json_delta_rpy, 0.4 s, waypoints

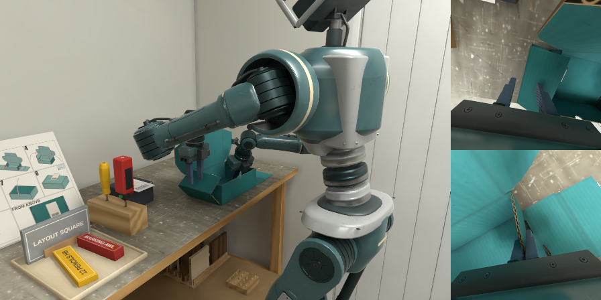R 520 -182 19, 45 -9 -89, -16 -99 2, 2. L 461 82 103, 0 0 -100, 14 -99 0, 41. Base. Camera -367 804 507, 66 -70 -27, -73 -69 0

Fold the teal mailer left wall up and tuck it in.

{"right": {"position": {"x": 0.1, "y": -0.2, "z": -5.8}, "rotation": {"roll": 0.3, "pitch": -0.3, "yaw": 0.2}, "grip": 0.00}, "left": {"position": {"x": 9.1, "y": -57.6, "z": -7.0}, "rotation": {"roll": 0.0, "pitch": -0.7, "yaw": 0.0}, "grip": 0.45}, "base": {"forward": 0.1, "left": 0.0, "turn_left": 0.0}}
